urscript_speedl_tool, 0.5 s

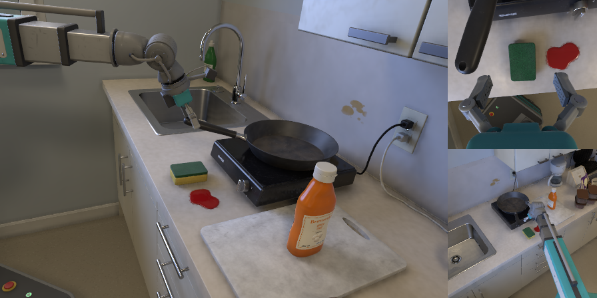R -52 324 775, 39 91 16, 38 0 -92, 70. Camera 1408, 4 45 89, 100 -9 0

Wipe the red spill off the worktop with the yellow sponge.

speedl(in_tool([-0.043, 0.000, 0.092, 0.00, 0.00, 0.00]), a=5)
rq_move(0)
